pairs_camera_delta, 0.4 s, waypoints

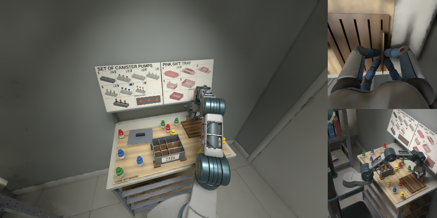R 260 68 954, -2 75 66, 51 -56 65, 22, tips 0 -21 157, 20 0 157, 0 20 157, -21 0 157. Base. Camera 705, 0 -80 -60

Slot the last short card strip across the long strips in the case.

position x=+0 y=+0 z=+0 grip=-11 thumb thumb_x=+0 thumb_y=+5 thumb_z=+0 index index_x=-5 index_y=+0 index_z=+0 middle middle_x=+0 middle_y=-5 middle_z=+0 ring ring_x=+5 ring_y=+0 ring_z=+0 | base forward=+0 left=+0 turn_left=+0.0
